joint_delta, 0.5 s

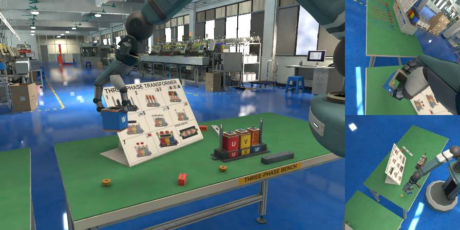R joints -8 34 92 27 9, 662 106 258, -17 7 -98, 98 1 -17, 50, tips 15 12 125, 21 77 126, 4 77 126. Torso joints 716. Base. Camera 259 763 416, 32 -92 -23, -95 -33 -1

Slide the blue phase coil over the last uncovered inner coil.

R500501498502500485t501521497i500487498m500491498 B368492573
